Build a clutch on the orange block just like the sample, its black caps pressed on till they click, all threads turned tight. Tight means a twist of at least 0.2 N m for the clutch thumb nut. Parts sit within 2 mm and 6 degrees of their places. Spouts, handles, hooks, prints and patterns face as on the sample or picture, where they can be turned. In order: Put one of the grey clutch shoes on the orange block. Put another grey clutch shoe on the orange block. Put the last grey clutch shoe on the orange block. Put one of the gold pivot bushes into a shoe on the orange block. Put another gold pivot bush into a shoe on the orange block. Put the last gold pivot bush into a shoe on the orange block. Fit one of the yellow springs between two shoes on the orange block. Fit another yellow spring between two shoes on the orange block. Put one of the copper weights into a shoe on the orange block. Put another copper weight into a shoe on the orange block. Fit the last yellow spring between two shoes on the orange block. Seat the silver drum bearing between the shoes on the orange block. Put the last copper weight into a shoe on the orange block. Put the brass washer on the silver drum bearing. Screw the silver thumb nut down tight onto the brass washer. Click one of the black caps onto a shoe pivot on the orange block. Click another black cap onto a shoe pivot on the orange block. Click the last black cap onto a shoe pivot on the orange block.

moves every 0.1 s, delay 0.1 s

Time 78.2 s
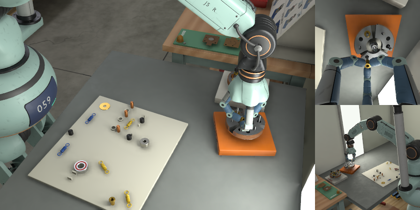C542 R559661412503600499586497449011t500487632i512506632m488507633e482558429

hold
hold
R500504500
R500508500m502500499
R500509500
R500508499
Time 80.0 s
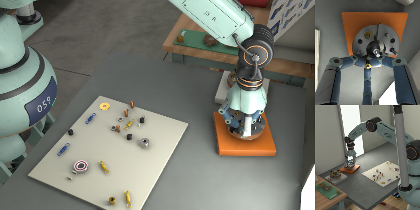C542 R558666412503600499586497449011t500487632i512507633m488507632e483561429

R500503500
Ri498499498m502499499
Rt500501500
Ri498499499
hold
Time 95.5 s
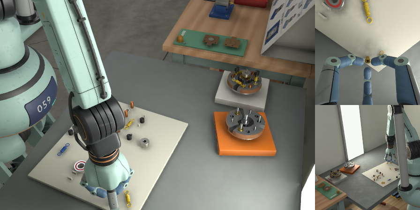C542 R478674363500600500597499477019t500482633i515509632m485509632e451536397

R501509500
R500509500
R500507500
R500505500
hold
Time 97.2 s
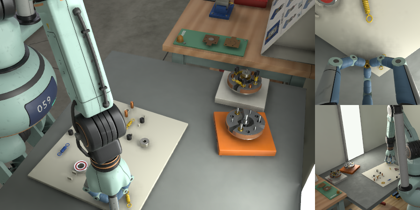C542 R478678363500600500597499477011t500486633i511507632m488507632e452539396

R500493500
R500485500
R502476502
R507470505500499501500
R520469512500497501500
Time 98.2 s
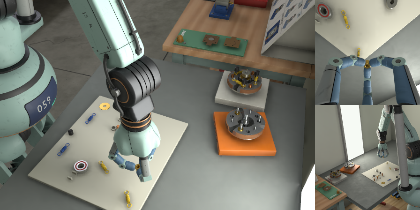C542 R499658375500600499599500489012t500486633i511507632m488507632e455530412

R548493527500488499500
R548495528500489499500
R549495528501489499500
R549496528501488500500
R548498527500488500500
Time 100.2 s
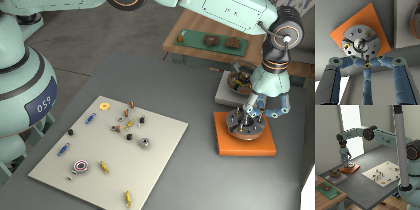C542 R572659420500600500587500549012t500486632i512507632m488507632e489576433

hold
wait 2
R500501500
R500502501
R500503501
R500503500
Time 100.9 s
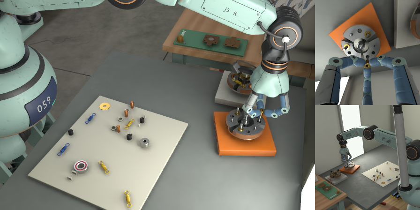C542 R572660420501600500587499549012t500486632i512507632m488507632e489576434

R500504500
R500503500
R500502500
hold
hold
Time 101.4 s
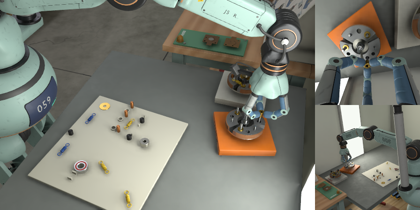C542 R572661420501600500587499549012t500486632i512507632m488507632e489577433

hold
R500504500
R500508500
R500509500
R501508500
R501506500
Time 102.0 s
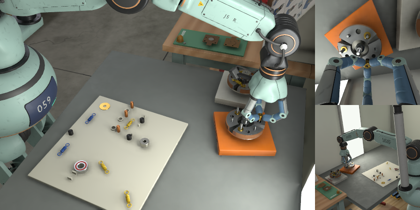C542 R572665420501600500587499549012t500486632i512507632m488507632e489579433

R500504500
R500502500
R500502500
hold
R500501500
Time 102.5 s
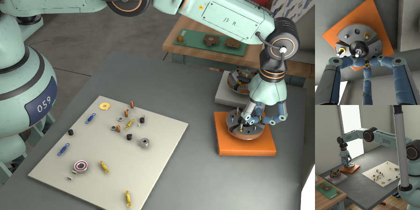C542 R572666420501600500587499549012t500486632i512507632m488507632e489580433

hold
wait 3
R500502500
R500504500
hold
hold
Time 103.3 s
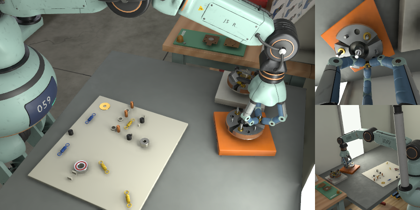C542 R572667420501600500587499549012t500486632i512507632m488507632e489581433

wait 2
Rt500501500i499500500m501500500
Rt500498500i502501500m498501500
Rt500497500
Ri502501500m498501500
Rt500499500i502501500
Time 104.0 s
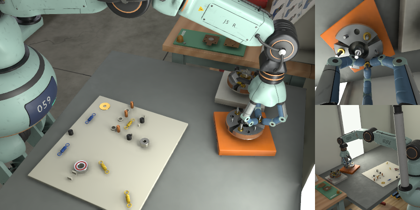C542 R572667420501600500587499549016t500483632i514507633m486508632e489581433

hold
hold
R500493500t500497500i503502500m497502500
R499486500
R496479499
R490476497
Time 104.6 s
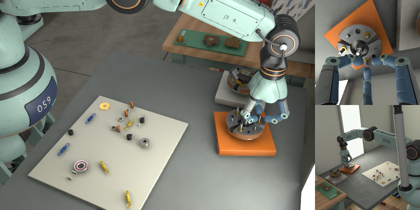C542 R572662420501600500587499549023t500481632i517510633m483510633e488576433

R474480492
R458488488
R449493486500499501500
R447496486500498501500
R447499486
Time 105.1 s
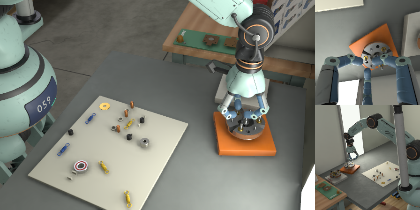C542 R550655413501600500587499550024t500480632i517510633m483510633e477548430

R447500486500499501500
R447501485500499501500
R448502485500498501500
R448502486
R447503486500499501500
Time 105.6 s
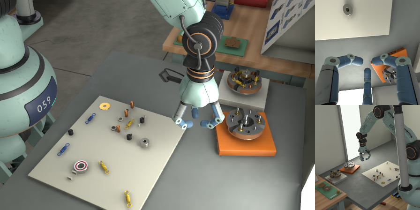C542 R522656405501600500585499552024t500480632i517510633m483510633e464532426

R448504486500499501500
R448506485500498501500
R448507485
R449509486500499501500
R450511487500499501500
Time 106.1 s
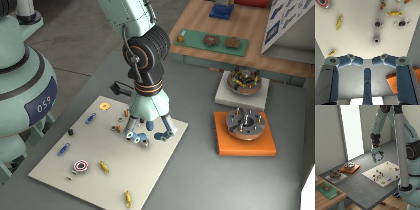C542 R494660396501600500584499554024t500480632i517510633m483510633e453524420

R452513487500499501500
R459515488500499501500
R466517490500498501500
R475518493
R484518496
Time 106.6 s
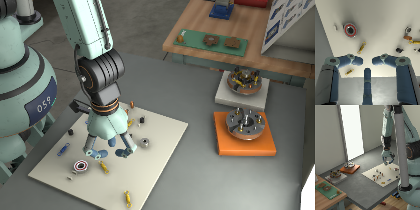C542 R474668390501600500583499556024t500480632i517510633m483510633e449525412

R492515498
R497512500
R500507500
hold
hold
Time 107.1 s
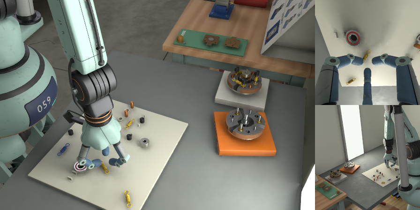C542 R472673389500600500583500556024t500480632i517510633m483510633e452528409

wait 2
R500503500
R500506500500501500500
R500507500
R500508500
R500508500
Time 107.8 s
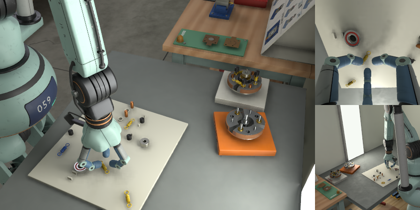C542 R472676389500600500583500555024t500480632i517510633m483510633e453531408

R501507500
R500504500
R500503500
hold
hold
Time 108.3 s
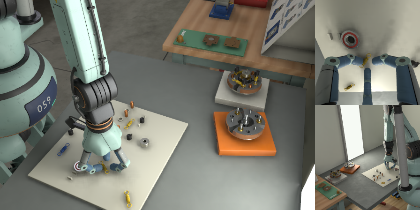C542 R472678389500600500583500555024t500480632i517510633m483510633e455533407

hold
Ri498499501m502499501
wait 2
Ri498499501m502499501
hold
Ri498499500m502499500
Ri498499500m502499500
Ri497499499m503498499
Ri497499499
Ri497498499m503498499
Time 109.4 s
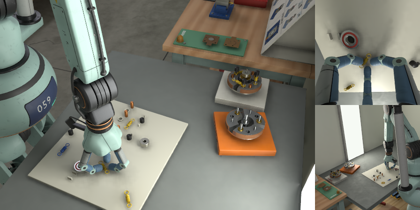C542 R472678389500600500583500555016t500480632i512508634m488507634e455532407

hold
Ri498498499m503498499
Rt500505500i495497499m505497499
hold
Rt500506500i495498500m504498500
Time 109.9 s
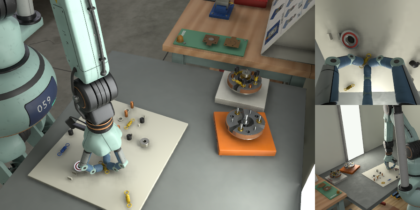C542 R472678389500600500583500555007t500483633i508504633m493504633e455532407

Rt500501500i496498500m499500500
Rt500502498i498498497m502498497
Rt500504497i496497496m505497496
hold
Rm506496497
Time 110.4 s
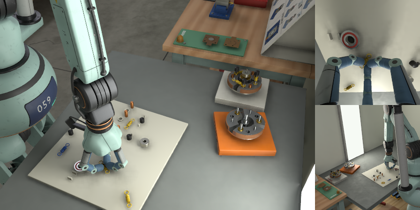C542 R472678389500600500583500555006t500484633i507504633m493505633e455532407

hold
Ri495497496
hold
R500499500
R500494500
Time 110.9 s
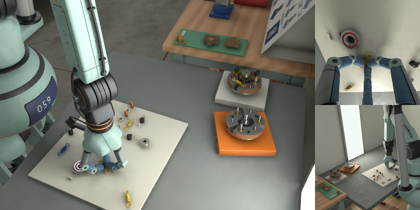C542 R472678389500600500583500555006t500484633i507504633m493504633e454532407

R500487500
R501477501
R505471501
R518469505
R532471509500501500500
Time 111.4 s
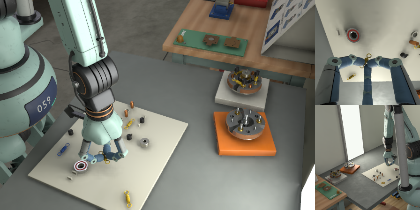C542 R475666390500600500583500555006t500484633i507504633m493504633e449524414

R543477512
R548483514501501500500
R550487515501501499500
R550490514
R552492515501501499500
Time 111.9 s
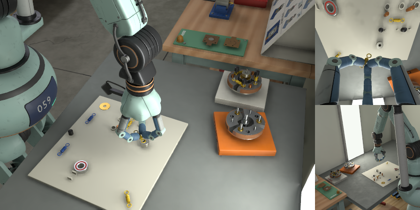C542 R500656398501600500584499554006t500484633i507504633m493504633e454524422

R552495515501501499500
R551496515501501498500
R551497515
R552498515
R552500515501501499500
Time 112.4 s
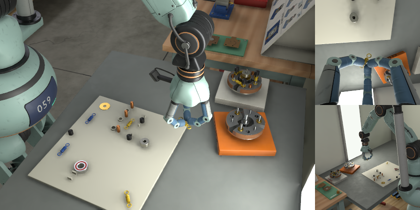C542 R528654407502600501585498553006t500484633i507504633m493504633e466534427

R550502515
R548503514500501498500
R542504512500501498500
R536505511
R528508508
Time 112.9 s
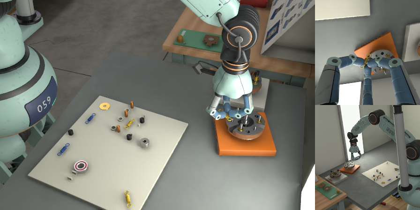C542 R552656415503600502586496551006t500484633i507504633m493504633e478549430

R520510505
R511511503
R503510501
R500506500500501499500
hold
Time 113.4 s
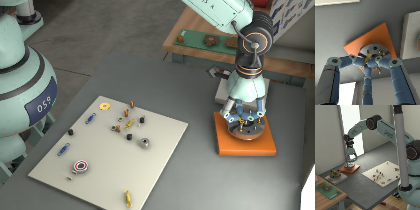C542 R558661417503600502586496551006t500484633i507504633m493504633e481556431

hold
hold
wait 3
R500501499500499500500
R500502499499499500500
R500502500
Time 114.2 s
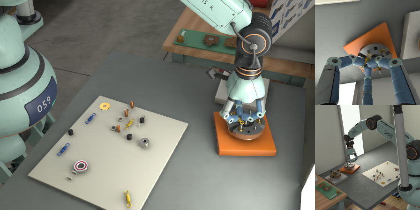C542 R558661416504600502586496551006t500484633i507504633m493504633e481556431

R500502500
R500503500
R500503500
R500504500
R500504500
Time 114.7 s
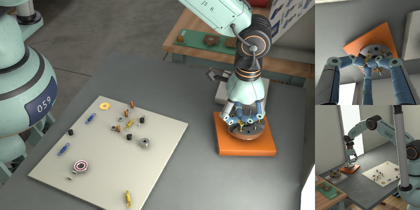C542 R558662417504600501586496551006t500484633i507504633m493504633e482556431

R500503500
hold
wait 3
R500501500
R500501500500501499500t500505497i496497497
R500502500
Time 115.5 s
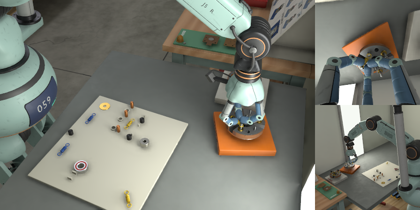C542 R558663417504600501586496551006t500484633i507504633m493504633e482557431

R500502500
R499504500
R500504500
R500504500
R500504500
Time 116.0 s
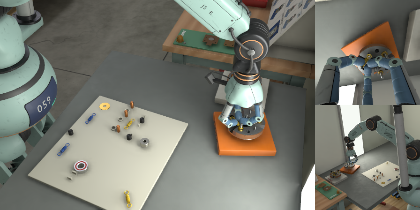C542 R558665416505600501586495550006t500484633i507504633m494505633e482557431

R500504500
R500503500
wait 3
Rt500503499i497498498m503498498
R500502500501499501500t500501500i499500500m501500500
R499500500t500498500i502501500m498501500
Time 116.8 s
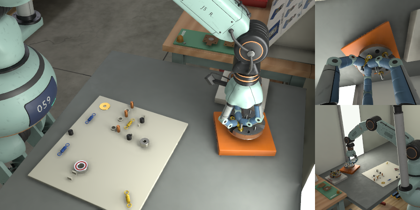C542 R558665416504600502586495551006t500484632i507505633m494505633e482558430

R499499499t500497500i503501500
R499496499m498501500
R499494500t500501500
R500495500t500503500
Ri503502499m496502499
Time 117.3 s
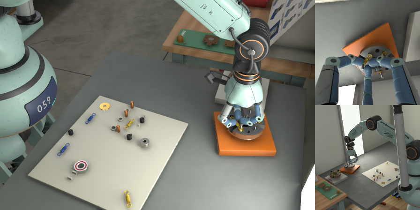C542 R557663416504600502586495551010t500483632i510506633m491506634e482557430

Rt500502500
hold
Rt500505500i497498500m503497500
R500500502499500502500
R499500503498500504500t500505500m503497500
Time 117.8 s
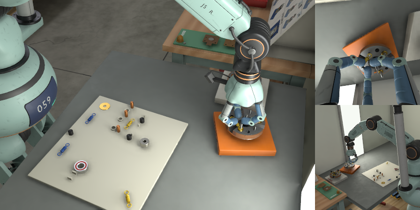C542 R557663416503600502586497551007t500488632i510506633m490506633e482557431

R499501502498500503500t500503498i496497497m504497497
R500502501t500499500i500500499m501500499
R500505500t500500501i500500501
R500509500m499501501
R500511500i500500501
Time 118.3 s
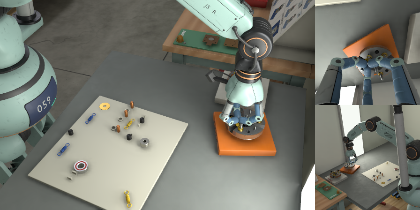C542 R557664417501600500586500551002t500491630i508506632m492505632e483559431

R500514501t500499501i499498499m501499499
R500515501t500499501i497496497m504497497
R500515501t500500501i494495495m506495496
Rt500502501i493495494m507494495
Rt500503501i491494493m508494494
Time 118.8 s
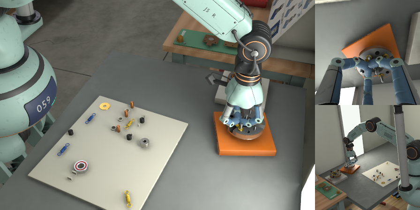C542 R557666417501600500586499551000t500493627i507505631m494505631e483560431

Rm509493494
Rm508493494
hold
hold
R499516501499500501500
R499519501499499501500
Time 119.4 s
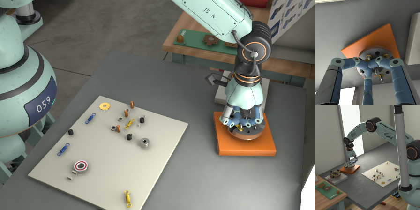C542 R557667417501600501585499552000t500493626i506505631m494505631e484561431

R499520501499499501500
R499521501
hold
hold
hold
R500513501
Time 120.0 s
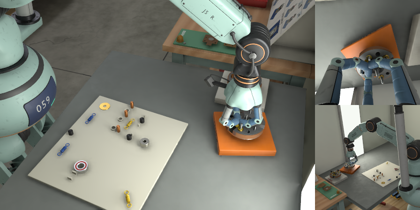C542 R557667417502600501585498553000t500493625i506505631m495506630e484561431

R500506501499500502500
R499500501t500503502m508493493
R499496501m508493493
R499496500499500500500m507494494
Rt500502500i495497496m505496496
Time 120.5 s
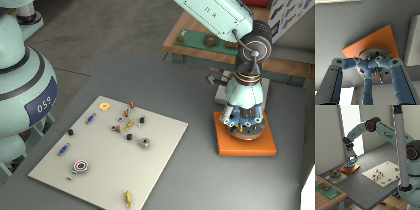C542 R557665417500600500584499554000t500493629i506504631m495504631e483559431

Rt500498504i502501502m497501502
hold
Rt500498503
hold
R500501501
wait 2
